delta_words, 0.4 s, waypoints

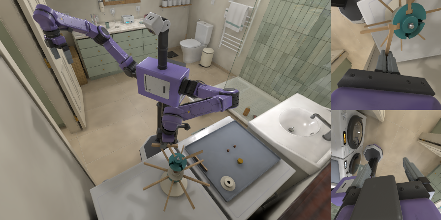R -542 441 825, 0 100 0, -89 0 46, 94. L 14 672 438, -16 99 1, 7 2 -100, 7. Base. Camera 1022, 3 70 71, 100 -4 0

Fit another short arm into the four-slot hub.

R near 1 tipaway 0 L left 18 down 28 near 84 tipaway 1 ccw 21 tipright 9 close 7 B500500500
